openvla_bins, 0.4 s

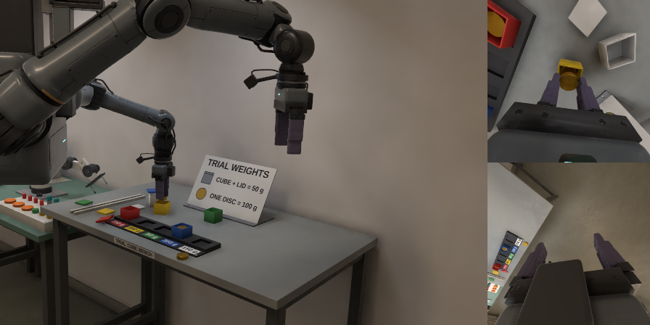R 96 -40 1077, -5 98 20, 19 21 -96, 94. L -314 124 1887, -5 98 20, 24 -18 95, 35. Base. Camera 595, 5 -98 -20

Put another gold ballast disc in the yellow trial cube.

128 128 128 128 128 128 255 128 129 128 128 128 128 0 128 128 128
